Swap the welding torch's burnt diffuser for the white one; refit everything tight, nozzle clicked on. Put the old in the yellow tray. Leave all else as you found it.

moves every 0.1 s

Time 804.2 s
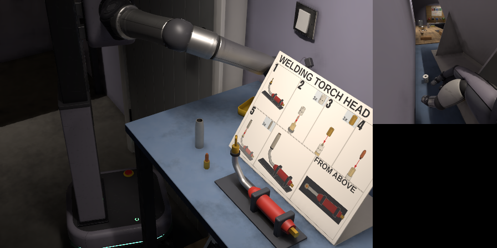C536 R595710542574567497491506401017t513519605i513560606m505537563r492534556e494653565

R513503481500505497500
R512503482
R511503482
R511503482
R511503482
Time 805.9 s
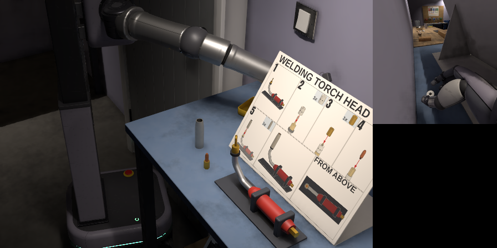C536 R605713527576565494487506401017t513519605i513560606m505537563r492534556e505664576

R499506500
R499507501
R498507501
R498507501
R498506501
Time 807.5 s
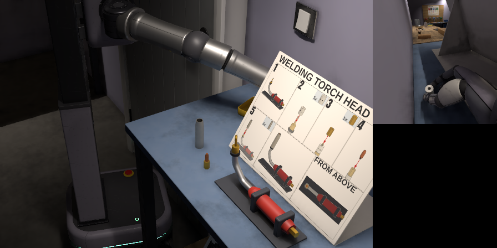C536 R605719527576565494487506401008t513524605i513553606m505537563r492534556e506668578

Rt500505500i501492500
Rt500505499i501493498m500500499
Rt501510496i502489495m500500497r500500498
Rt502516494i503484493
R499497501i502486494m500500497r500500497
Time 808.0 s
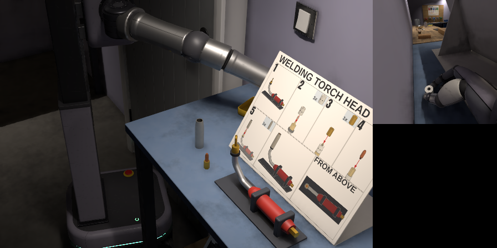C536 R605719527576565494487506401005t513525604i514549606m505537560r492534554e506668578

R499494501t502516495i502485494m500500497
R499490501r500500498
R498486501m500500497r500500498
R498484500
R498484500m500500498r500500498
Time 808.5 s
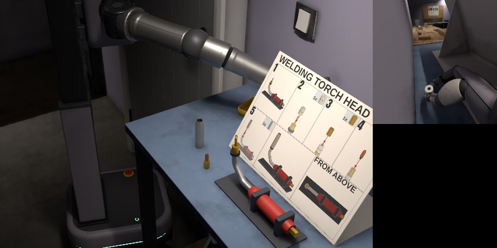C536 R605716527576565494487506401005t512526604i515549606m505537556r492534551e506666577

R498488501m500500498r500500498
hold
R499496501t503515495m500500498r500500498
hold
hold
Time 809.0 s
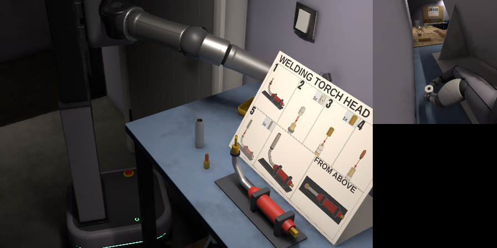C536 R604713527576565494487506401005t513526604i515550606m505537554r492534549e505664576

Rm500501499r500501499
R498498502
R495497508
R490495514
R487493521t503515495r499501499
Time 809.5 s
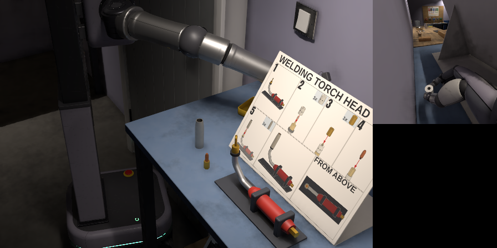C536 R604713528576565494487506401005t513526604i515550606m505538553r492535548e504662575

R484492525
R483492526
R483492527
R482493528
R481494529
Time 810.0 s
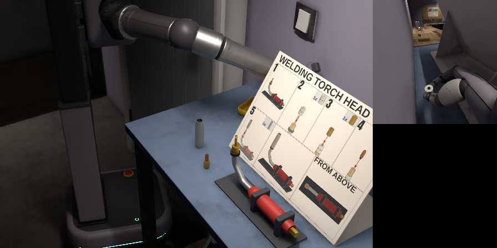C536 R598710538576565494487506401005t514526604i515550606m505538553r491536547e498654568

R479495531
R477495532
R476495532
R475495532
R474494532
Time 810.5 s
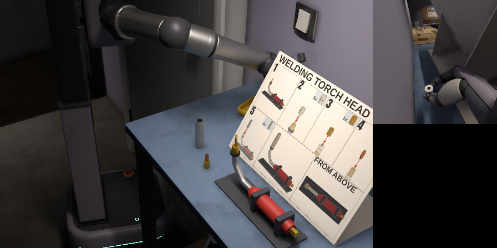C536 R589709549576565494487506401005t514526604i515550606m505538553r491536547e492651563

R473493532500499500500
R466489533500497500500e475506481
R459485534500494500500
R453479536501492500500
R449475536500491500500
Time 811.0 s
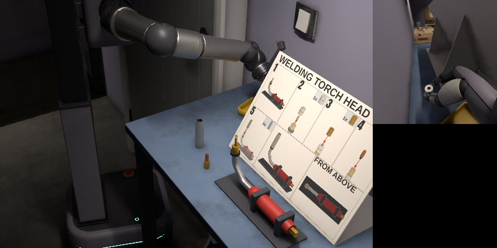C536 R576705562576565497492506401005t514526604i515550606m505538553r491536547e481653556

R448470536500491500500t503515495
R449466536500491500500
R452461534500491500500
R455456532500491500500e475536494
R457454529500491500500e481524497
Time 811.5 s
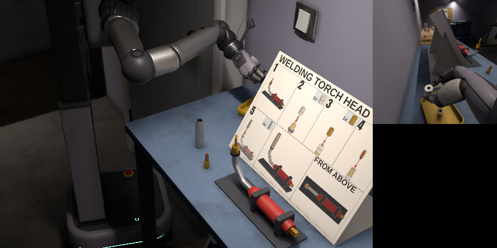C536 R557691576576565507503506400005t515526604i515550606m505538553r491536547e466670549

R459454526500492500500e486512498
R465460522500493500500e490504498
R472468518e496500499
R482480512499497501500
R491489507
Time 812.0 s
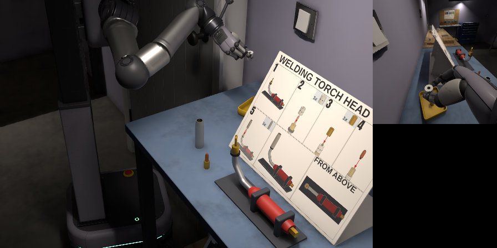C536 R545678583575565513511507401005t515526604i515550606m505538553r491536547e463672548

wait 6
R501499501
hold
hold
hold
hold
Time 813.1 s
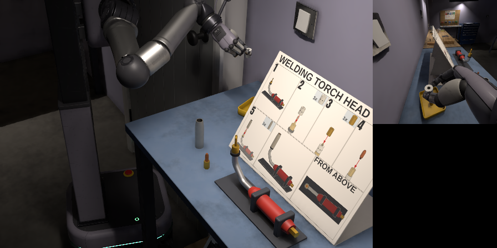C536 R544676584575565513512506401005t515526604i515550606m505538553r491536547e463672548

B496498502
B489493506
B480486511
R497499499 B472480515
B464475520
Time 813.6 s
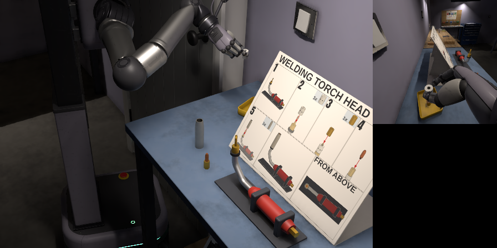C536 R540676582574565515515506401005t515526604i515550606m505538553r491536547e460672543

B457470524
B451465527
B447462529
B444460531
B442458533
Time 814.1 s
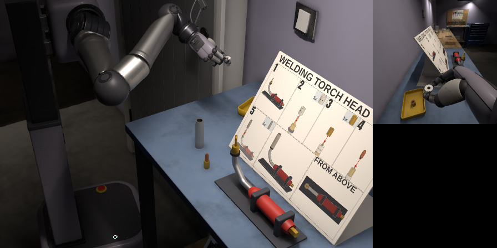C536 R528676572573565521523506403005t515526604i515550606m505538553r491536547e450672525

B441458533
B442458533
B444460531
B447462529
B451466527
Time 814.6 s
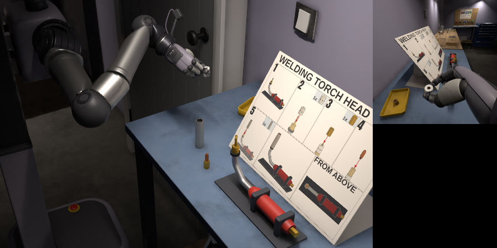C536 R511676555570565530535506407005t515526604i515550606m505538553r491536547e441672501

B457470524
B465475520
B473481515
B481487511
B489493506
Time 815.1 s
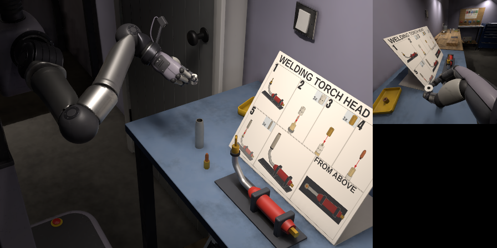C536 R503676546567565535541506409005t515526604i515550606m505538553r491536547e437671488

B495495502
B497488500
B495475500
B492462500
B489451500
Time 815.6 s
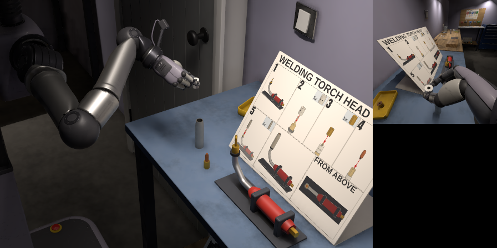C536 R505676538567565535542506409005t515526604i515550606m505538553r491536547e439672478

B487442500
B485437500
Rt501515496i501484494 B485435500
B485436500
B486440500
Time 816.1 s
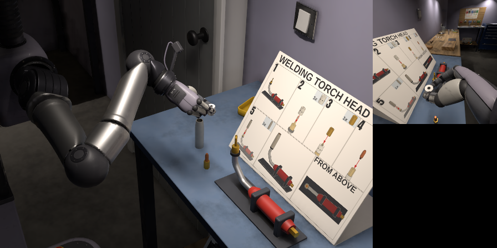C536 R515676506567565535541506409005t515526605i513550606m505538553r491536547e449672448

B488447499
B490457499
B493468500
B496482500
hold
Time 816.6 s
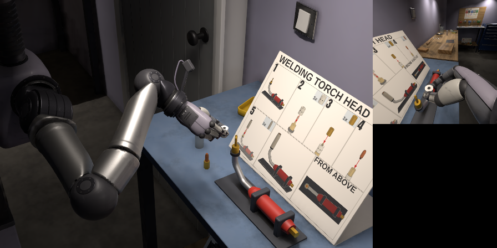C536 R521676486567565535541506409005t515526605i513550606m505538553r491536547e455671428

Rt500515495
hold
hold
hold
hold
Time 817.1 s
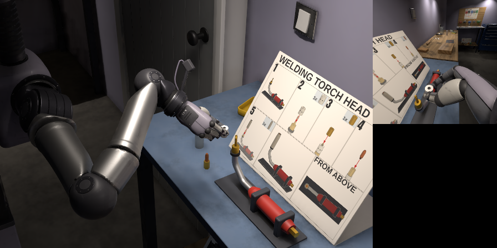C536 R520676486567565535541506409005t514526605i513550606m505538553r491536547e454672428

hold
hold
R506500506498500499500
R513500511495500499500
R518501516493500498500
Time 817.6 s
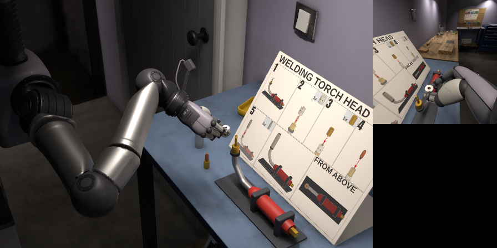C536 R521676487567565535541505409005t514526605i513550606m505538553r491536547e456669428

R520501518492500498500t500514495
R516505515494500498500
R511507511
R505507506498500499500
hold
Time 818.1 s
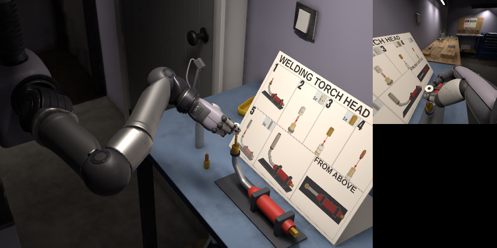C536 R528678492569566529541497409005t514526604i513550606m505538553r491536547e461660432

hold
R500500501
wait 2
R500500501501500500500
R500501500502500501500
R500502500
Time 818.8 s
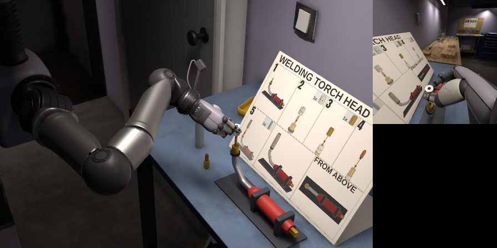C536 R528679492569566529541497409005t514526604i513550606m505538553r491536547e461660432

R500503500
R500505501
R500506501
R499507501
R499506501
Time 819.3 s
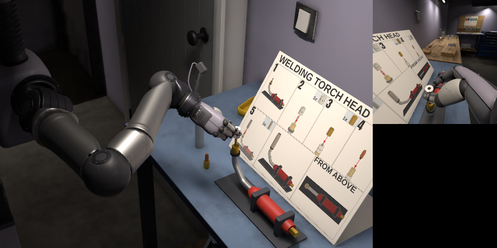C536 R528681492568567530541498409005t514526604i513550606m505538553r491536547e461661432

R499506501
R499506501t500515496
R500507501
R500507501
R500507501
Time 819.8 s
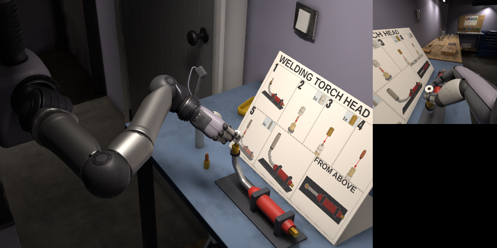C536 R528684492568566530542498409005t513526605i513550606m505538553r491536547e461661432

R499506501
R499506501
R499506501
R499507501
R499507501
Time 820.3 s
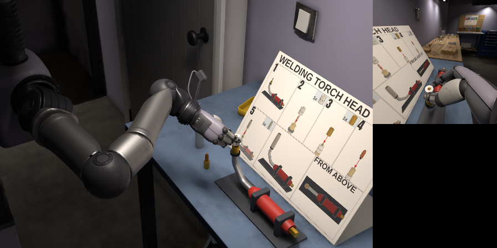C536 R528686492568567530541499409005t513526605i513549606m505538553r491536547e461662432

hold
R500503501
hold
hold
hold
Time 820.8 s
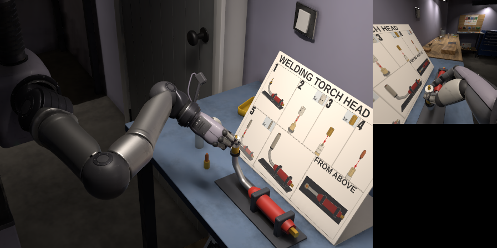C536 R528688492569566530541498409005t513526605i513550606m505538553r491536547e461662432

Rt500508498i501492498
R500500501501501500500t499500500i500499500
Rt500498500i500501500
Rt500497500i500502499
R500500501501501501500t500496499i500503499
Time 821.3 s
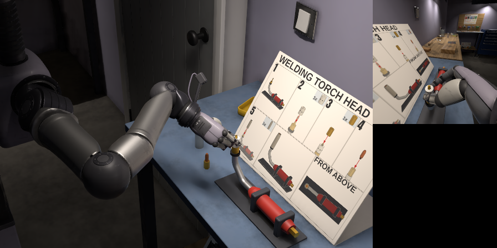C536 R528688492569566530541499409008t513524605i513551606m505538553r491536547e461662432

R499497501t500493499i499509499m500500502r500499502
R499487501t500495500m500499505r500499504
R499476501499500500500t500498500i500505500m500499504r500499504
R497469504494495501500m500499506r501499505
R495468507487489502500m500500503r501499505
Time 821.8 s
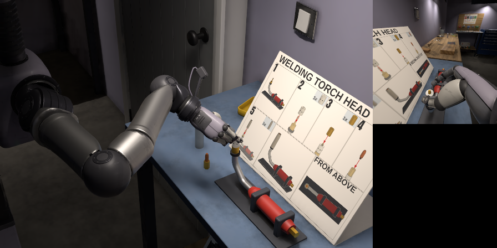C536 R528683492568567530541499409017t513519604i513560605m505537558r491534551e461661432

R492477510479481504500m500501503
R490486513473476505500m500500502
R489494514470471506500m500500503
R489497515469469507500m500500501
R488499516471466508500m500500501r500500501
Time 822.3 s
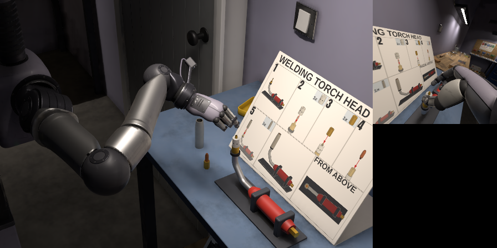C536 R525677497554580524567476430016t513519604i513560605m505537562r492534555e461660432

R488499515472465509500
R488500515474464510500
R489500515476463511500
R490501515478462512500
R490502515479461512500
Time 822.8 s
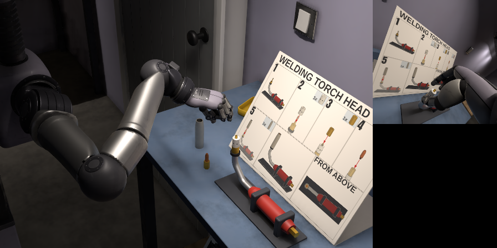C536 R520678502532594515593471479016t513519604i513560605m505537562r492534556e459662430

R491503514482460513500
R491504513483460514500
R493505511486459515500
R493508511488461515500
R492521512492468512500
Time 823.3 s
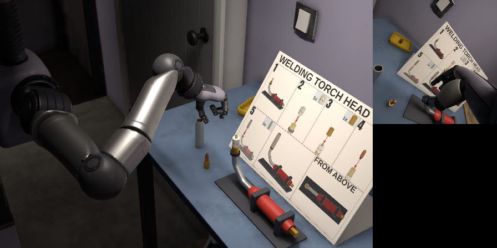C536 R516680506511599505595488529016t513519604i513560605m505537562r492534556e460661431

R490536513495477509500
R491551511497487505500
R494559507
R496554503
R498544501
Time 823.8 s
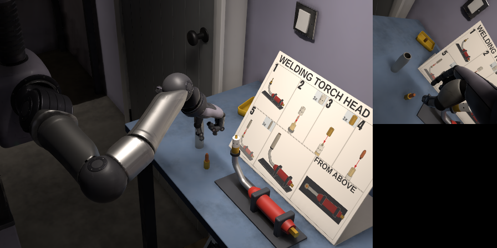C536 R513698509500600500585500553016t513519604i513560605m505537562r492534556e459664431

R498527501
R499514501
hold
hold
hold
